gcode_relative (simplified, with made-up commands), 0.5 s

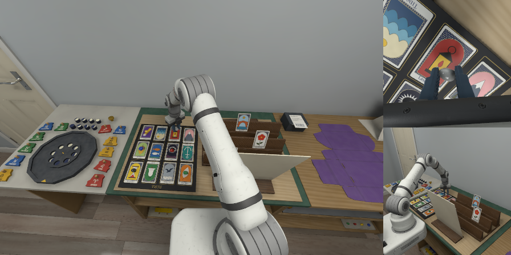R 659 246 63, -1 0 -100, 64 -77 -1, 24. Base. Head 0 48. Camera 2 151 803, 67 0 -74, 0 -100 0

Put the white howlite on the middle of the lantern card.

G91 G1 X-4.9 Y8.6 Z-2.2 A-0.2 B0.0 C0.2 S12.7
